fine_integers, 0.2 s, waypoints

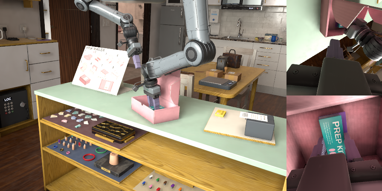R 176 3 39, 20 -4 -98, -22 -97 0, 43. L 209 176 225, -13 -52 -85, -20 -82 53, 0. Base. Camera -761 -889 509, 66 69 -30, 73 -68 4
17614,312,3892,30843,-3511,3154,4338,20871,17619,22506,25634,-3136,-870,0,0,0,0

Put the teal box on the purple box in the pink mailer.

17530,164,3669,30849,-3491,3184,7239,20870,17623,22503,25629,-3134,-870,0,-12,14,-2
